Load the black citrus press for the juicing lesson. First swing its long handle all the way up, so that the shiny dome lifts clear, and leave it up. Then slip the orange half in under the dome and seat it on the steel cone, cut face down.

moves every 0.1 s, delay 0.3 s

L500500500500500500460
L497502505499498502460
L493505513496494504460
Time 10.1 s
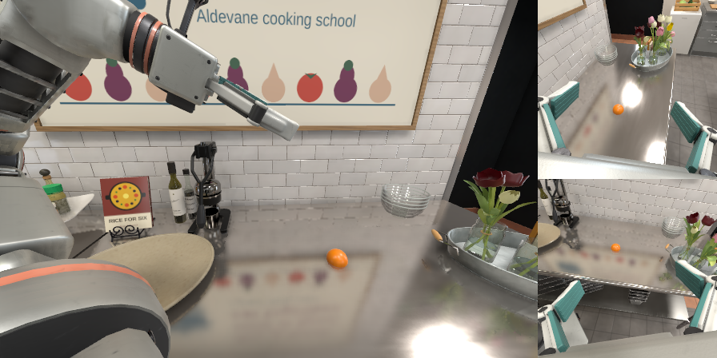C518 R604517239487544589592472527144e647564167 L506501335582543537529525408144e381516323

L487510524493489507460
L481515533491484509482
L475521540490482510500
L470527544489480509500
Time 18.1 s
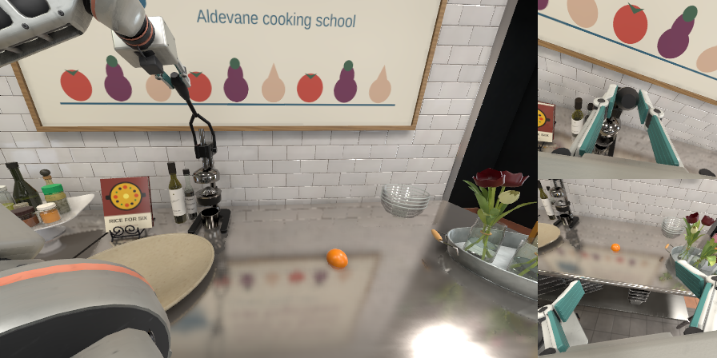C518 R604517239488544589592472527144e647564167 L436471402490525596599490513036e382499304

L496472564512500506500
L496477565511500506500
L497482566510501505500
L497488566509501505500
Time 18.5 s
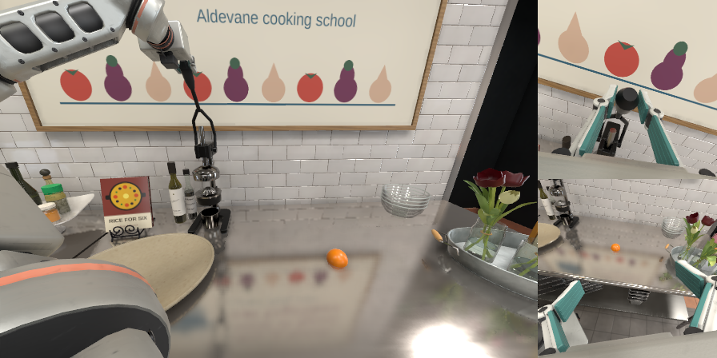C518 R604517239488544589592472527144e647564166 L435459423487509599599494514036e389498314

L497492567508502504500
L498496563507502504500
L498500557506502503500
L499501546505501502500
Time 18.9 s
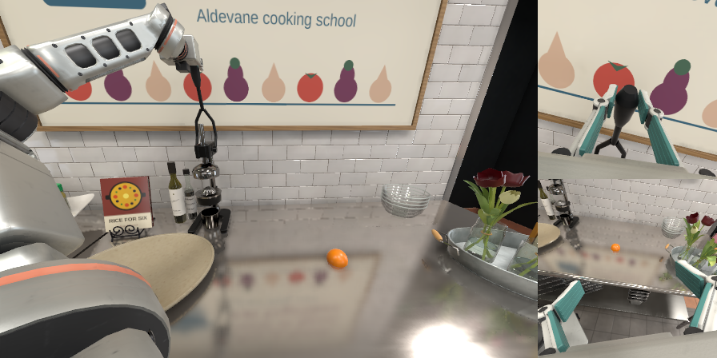C518 R604517239488544589592472526144e647564166 L433454446487498599599497513036e397499326

L500502536504501502500
L501500523
L501498511
hold
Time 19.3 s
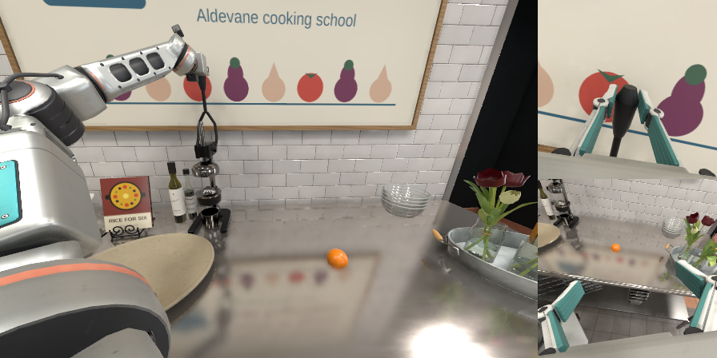C518 R604517239488544589592472527144e647564166 L432455465489492599599499511035e405501335

hold
hold
L501500500500500500500
hold
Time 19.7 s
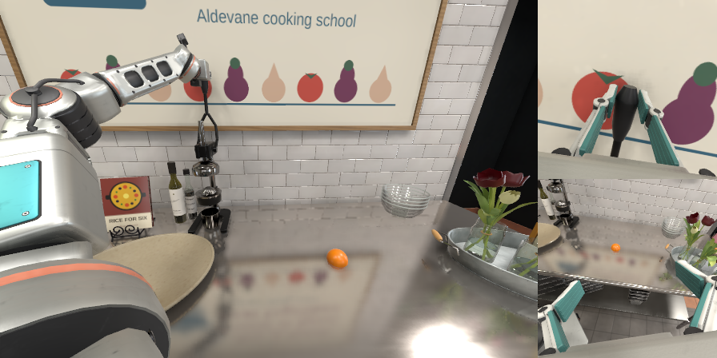C518 R604517239488544589592472527144e647564167 L431456470489491599599500511035e407501337

hold
hold
hold
hold
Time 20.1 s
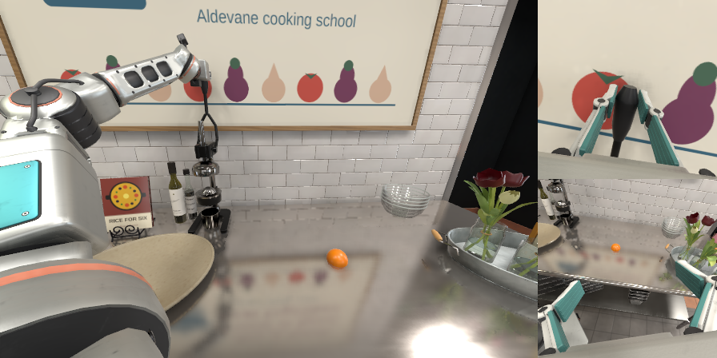C518 R604517239487544589592472527144e647564167 L431456470489491599599500511035e407501337

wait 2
L500500500500500500540
L500500500500500500540
L500500500500500500540
L500501500500500500540
L500501500500500500528
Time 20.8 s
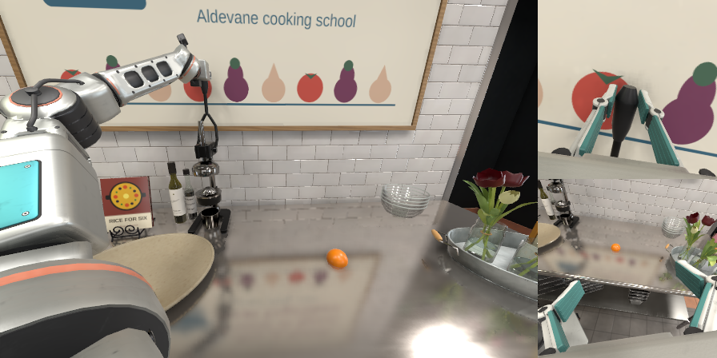C518 R604517239487544589592472527144e647564167 L431456470489490599599500511056e407501337

hold
L500500500
hold
hold
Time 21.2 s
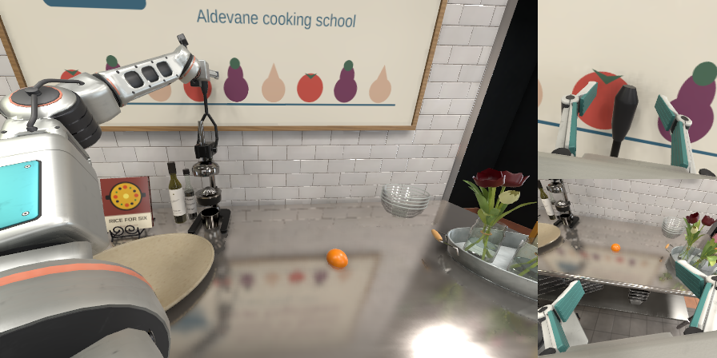C518 R604517239487544589592472527144e647564167 L432456470489490599599500511104e407501337

L501499491500501500500
L503498477
L505501460498503502500
L507506446498506504500
L509516440497509507500
L512525440496511509500
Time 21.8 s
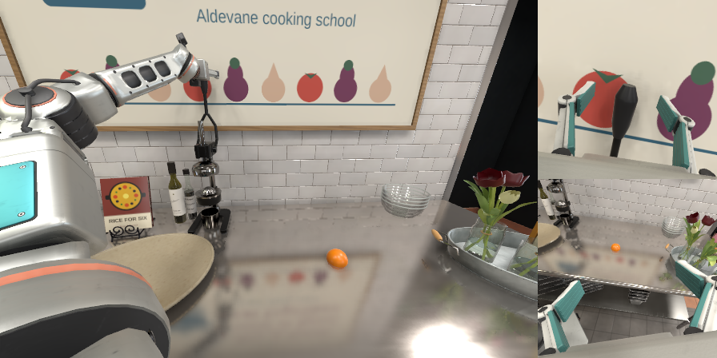C518 R604517239487544589592472527144e647564166 L432456466490490599600500510104e402502334

L517533444495513509500
L521540448494514509500
L526546455493514508500
L529551461492514507500
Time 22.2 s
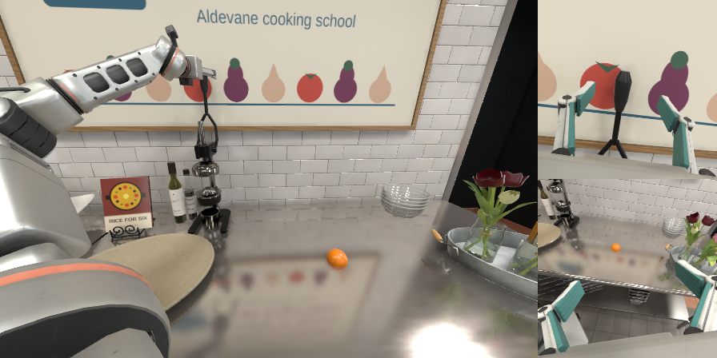C518 R604517239487544589592472527144e647564167 L435461446501493600600508500104e386511326

L533554467492514506500
L537555471491514506500
L540555475492514506500
L542554479492515505500
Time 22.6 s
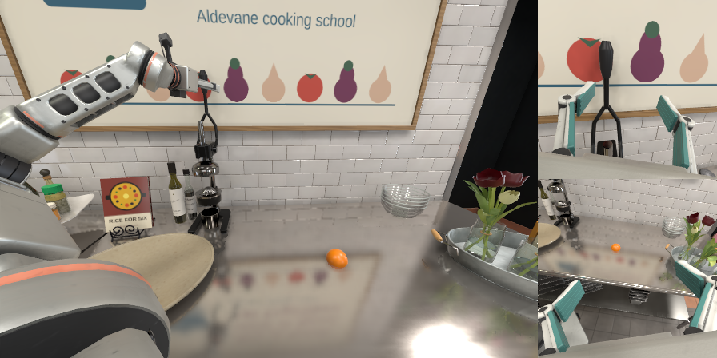C518 R604517239487544589592472527144e647564167 L444476431517501599597516483104e377526324

L544553481493515504500
L545551483495515503500
L547551484496515502500
L546551486496516500500
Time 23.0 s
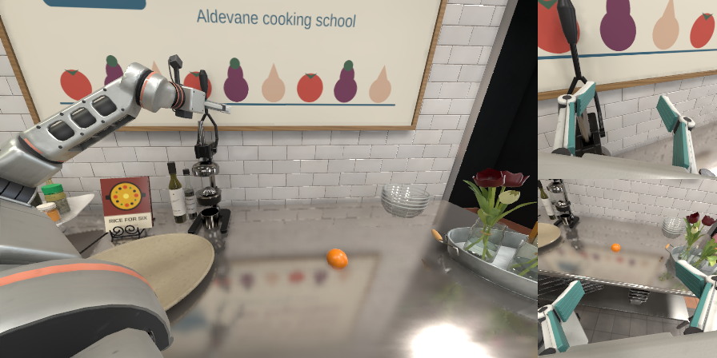C518 R604517239487544589592472527144e647564167 L457495423532510594592520466104e375536326

L546552487496516499500
L544553487496516497500
L544553486495516497500
L543553485495516496500
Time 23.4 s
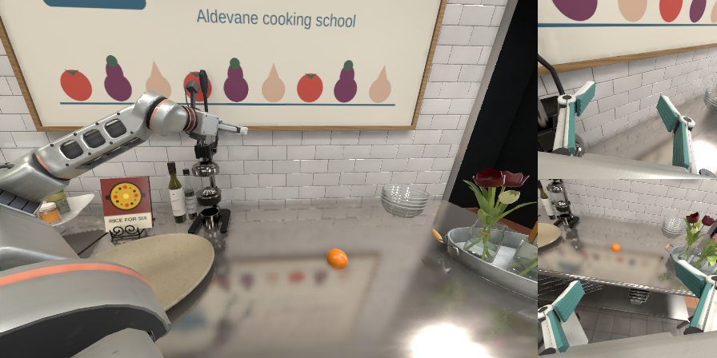C518 R604517239487544589592472527144e647564167 L472512418548515586584520450104e374540326

L543553483494516496500
L543552482494516496500
L543551481494516497500
L544550480494515498500
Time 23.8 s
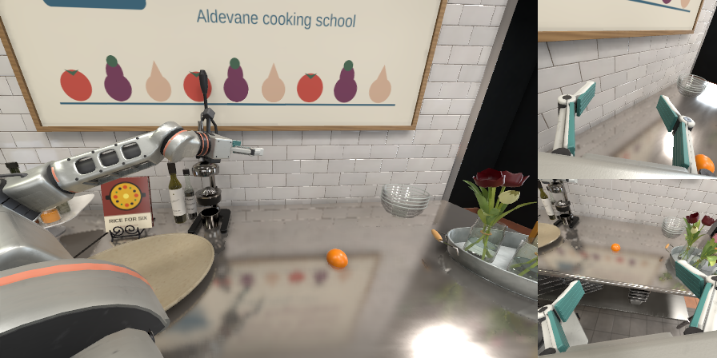C518 R604517239487544589592472527144e647564167 L487530413563517576574514435104e374542327

L546549478495514499500
L547547477496514500500
L547547476496513500500
L547546476496513501500
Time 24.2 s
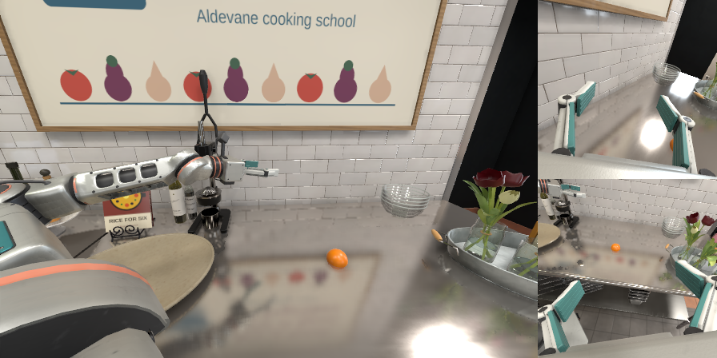C518 R604517239488544589592472527144e647564167 L502547407576519562562506422104e377546332

L547545475497512501500
L548544475498512502500
L548544475498511502500
L547545474498511502500
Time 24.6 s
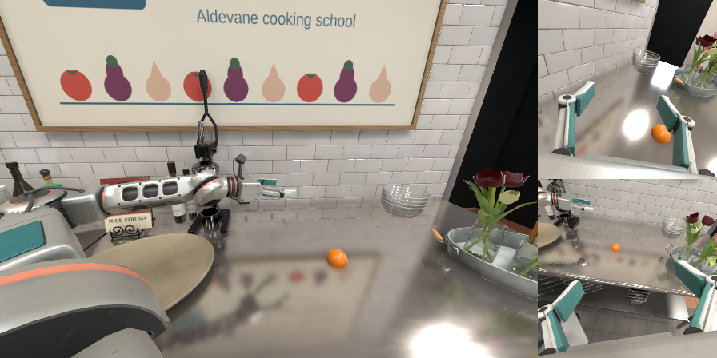C518 R604517239488544589592472527144e647564167 L518562399585522549549502413104e384553341

L546545475497510502500
L545546476498510503500
L542544479498509504500
L537542482498508504500e532522515
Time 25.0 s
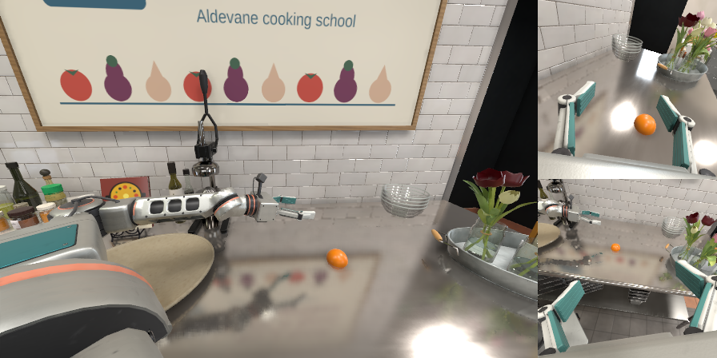C518 R604517239488544589592472527144e647564166 L534577391590525537537501407104e394564349

L530535487498507504500
L522528491499505503500
L514518495
L507511497500502502500
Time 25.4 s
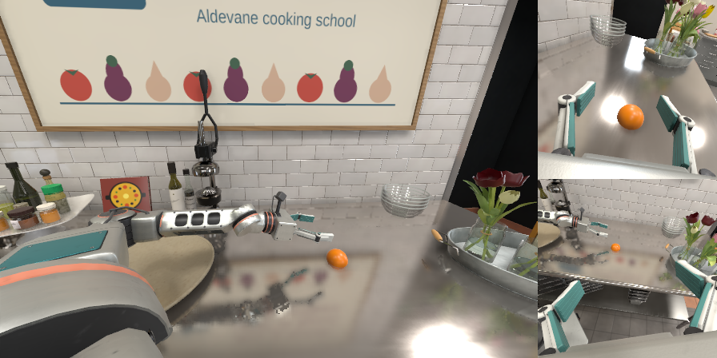C518 R604517239488544589592472527144e647564166 L548592384592529526528500404104e405572355

hold
hold
hold
hold
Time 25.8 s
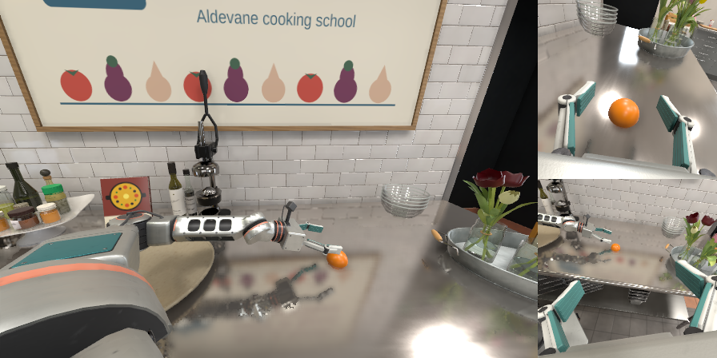C518 R604517239488544589592472527144e647564167 L553599382592532523524500403104e409574356

L508509501500501501500
L515519501499502502500
L521529501499503503500
L522533502499503503500
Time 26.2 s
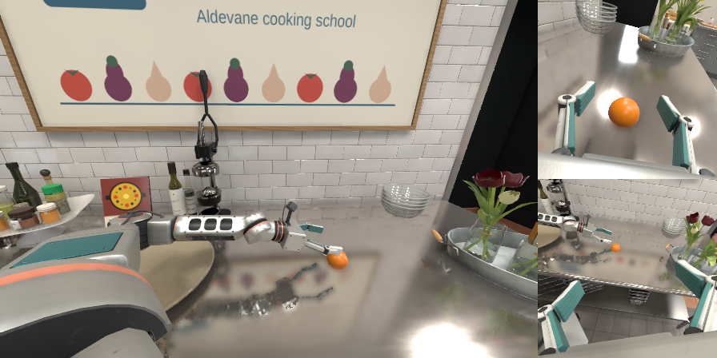C518 R604517239488544589592472527144e647564167 L553599382592532522523501403104e410574356

L519532501499503503500
L516529501
L511523501500501502500
L507517500500501502500
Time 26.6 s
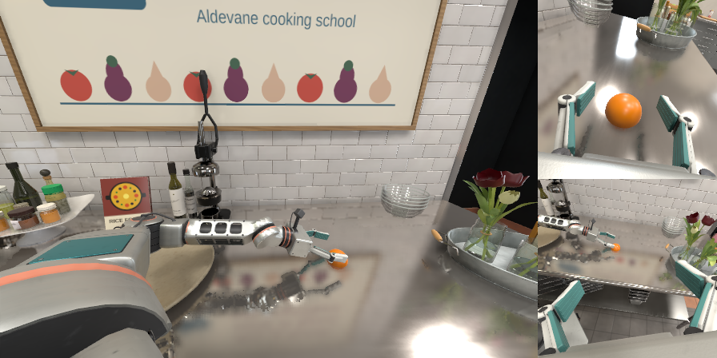C518 R604517239488544589592472527144e647564167 L560609383592535518520500402104e417579358

L504509500
hold
hold
hold
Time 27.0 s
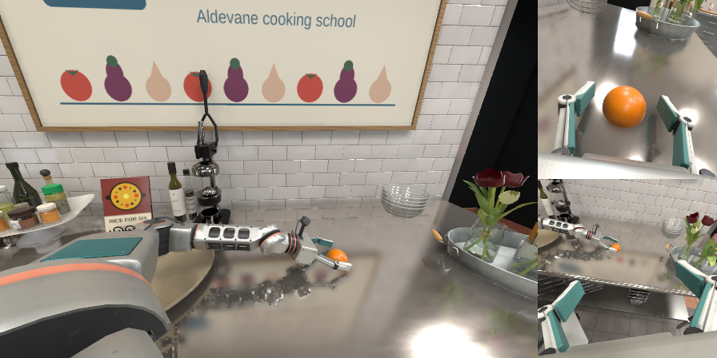C518 R604517239488544589592472527144e647564167 L563615383591537517518500402104e421581359

L500500500500500500462
hold
hold
hold
L500498500e500495502
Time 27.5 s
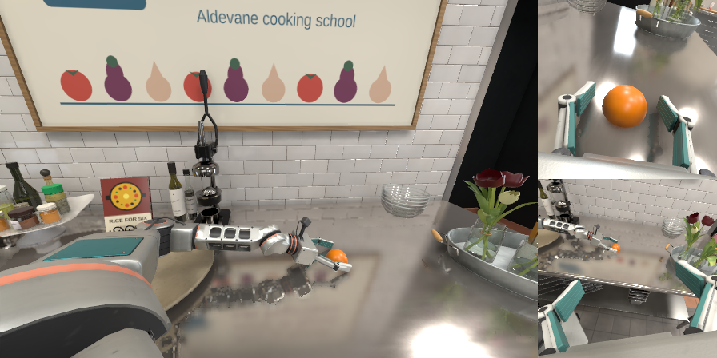C518 R604517239488544589592472527144e647564167 L564616383591537517518500402095e421581359

L500489500
L499476500500501500500
L492459503
L484448506500500500500
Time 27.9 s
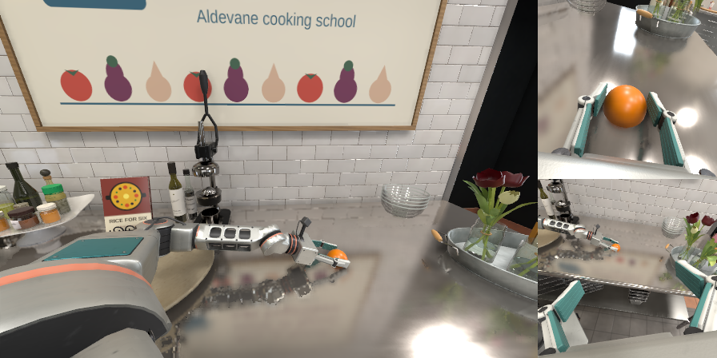C518 R604517239487544589592472527144e647564167 L564616383591538517518500402067e421580360

L472445511500498500500
L463447515500496500500
L454453518500494500500
L450458519499493500500
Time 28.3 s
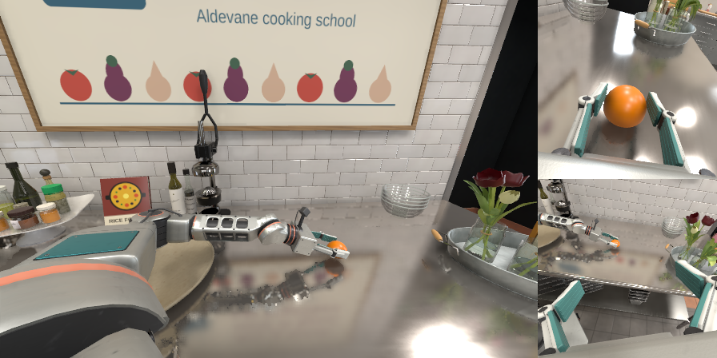C518 R604517239487544589592472527144e647564167 L560602384591537517518500402067e416571360

L446464520499492500500
L444466520500491500500
L441470519500491501500
L439471517500490501500
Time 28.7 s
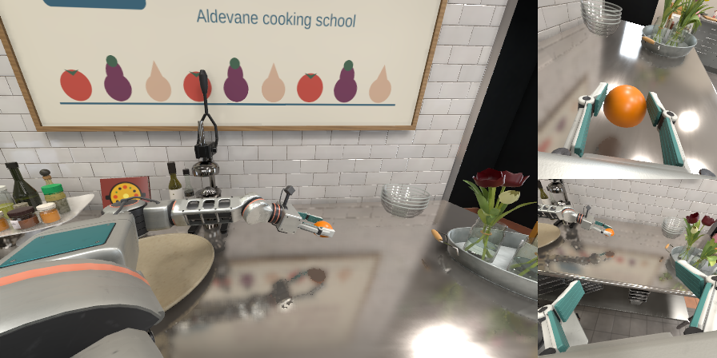C518 R604517239487544589592472527144e647564167 L545587390590538523525500403067e402562355

L438474516500490500500
L437476514500489500500
L436478512500489500500
L435479510500489501500e463487457
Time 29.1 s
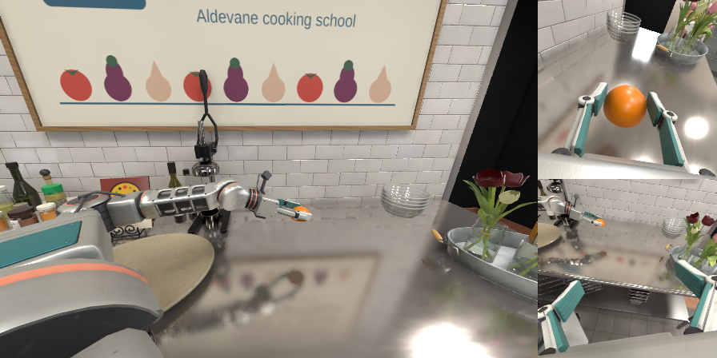C518 R604517239487544589592472527144e647564167 L525576396586538533536500407067e388555344

L434481509500488501500
L434483507500488501500
L433486506499487501500
L433488504499487500500
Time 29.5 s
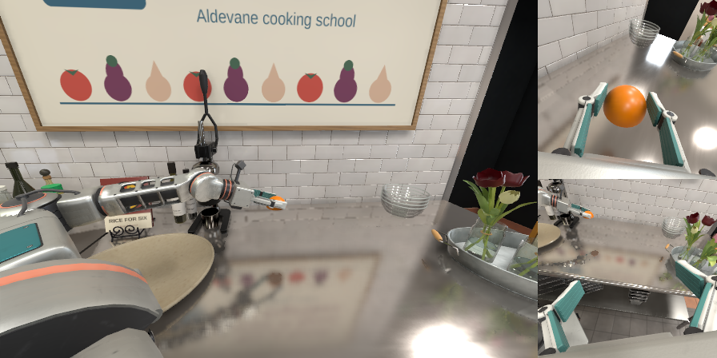C518 R604517239487544589592472527144e647564167 L503569400581539544547500412067e375550329

L432489503499486500500
L431491502500485500500e479496447
L431493503500484500500e482498448
L431496503500484500500e485497448
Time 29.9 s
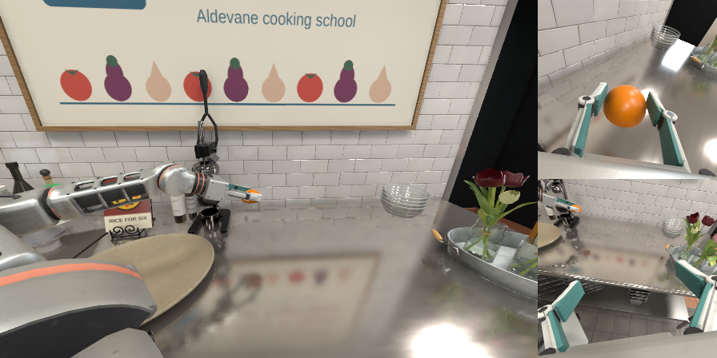C518 R604517239487544589592472527144e647564167 L480564402573539555560500420067e365547312

L431498505500483500500e489496452
L431500506500483500500
L431502510500482499500
L432505514500482499500
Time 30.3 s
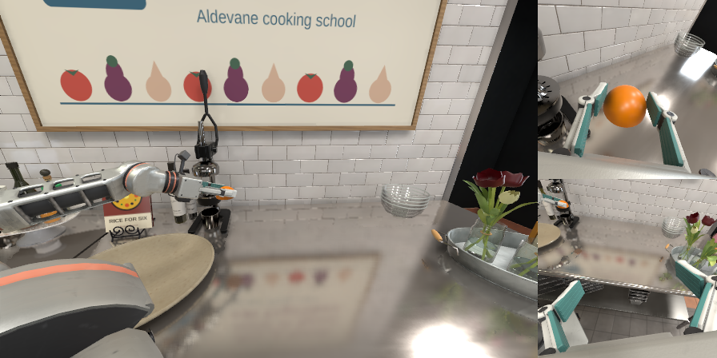C518 R604517239487544589592472527144e647564167 L457562403562539568574500433067e360546294

L440506519501483500500
L451507522501485500500
L468505523501489500500
L481503522501492500500
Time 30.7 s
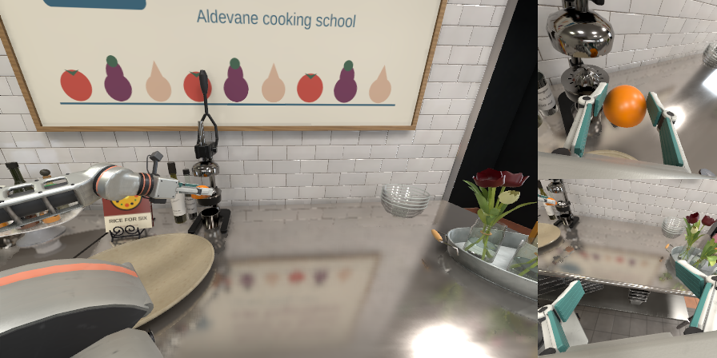C518 R604517239487544589592472527144e647564167 L434563407547538579586499449067e358545283

L492502516
hold
hold
L499499500
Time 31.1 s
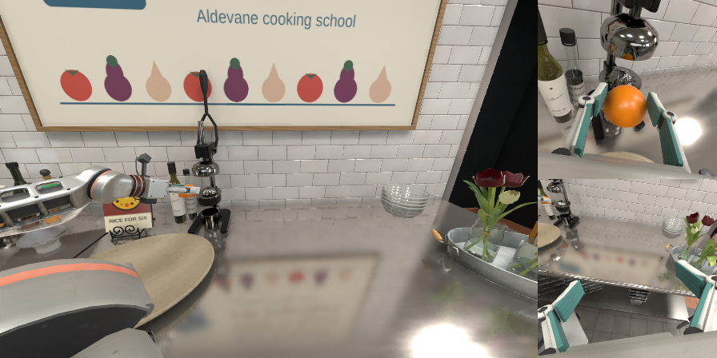C518 R604517239487544589592472527144e647564167 L423564414537537585592499460067e358545285

hold
hold
hold
L505501513
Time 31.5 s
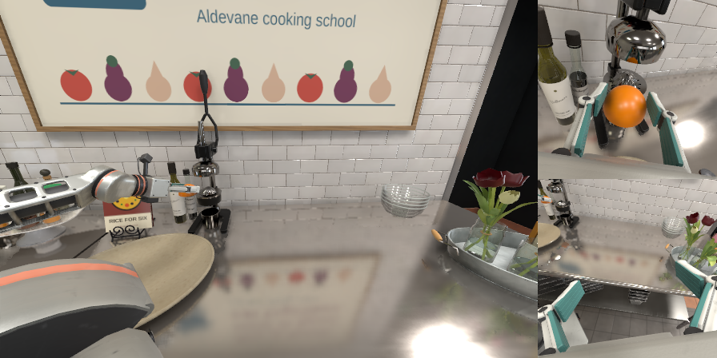C518 R604517239487544589592472527144e647564167 L423565415536537585592500461067e358545286

L511502528
L517504541e508507546
L519504545
L519502543
L517501540
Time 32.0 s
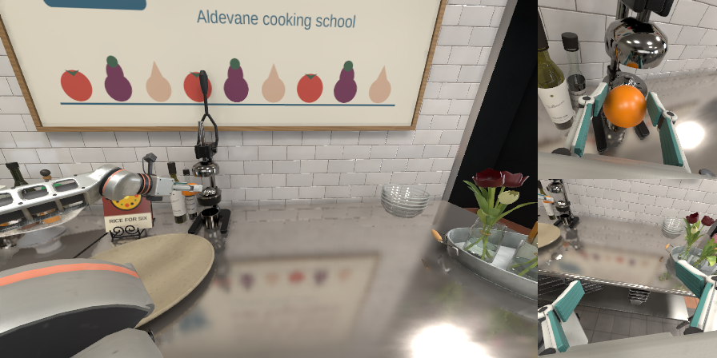C518 R604517239488544589592472527144e647564166 L425565423536538585592500461067e360546294

L514501532
L510502524
L506502514
L503502508
